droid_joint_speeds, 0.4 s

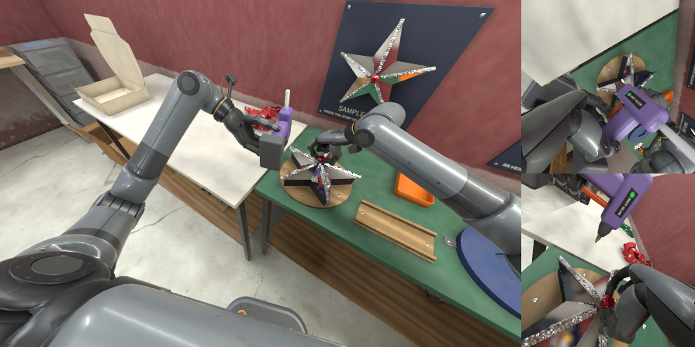R joints 52 54 -46 107 74 -64 3, 602 -86 917, 0 0 -100, 60 80 0, 9, tips 17 28 107, 25 62 108, 6 45 63, -14 42 57. L joints 33 42 -6 114 104 -93 135, 516 70 1052, -16 -99 3, -7 4 100, 38, tips 17 -22 124, 27 -86 125, 6 -66 126, -14 -66 120. Torso joints 585. Base. Camera 127 18 1338, 65 15 -75, 23 -97 0

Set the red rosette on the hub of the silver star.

[-0.02, 0.00, -0.06, -0.02, -0.03, 0.07, -0.01, 1.00, 0.000, 0.000, 0.000, 0.000, 0.000, 0.000, 0.000, 0.000, 0.000, 0.000, 0.000, 0.000, -0.01, 0.00, -0.01, -0.01, -0.01, 0.00, -0.01, 0.77, 0.000, 0.000, 0.000, 0.000, 0.000, 0.000, 0.000, 0.000, 0.000, 0.000, 0.000, 0.000, 0.005, 0.000, 0.000, 0.000]
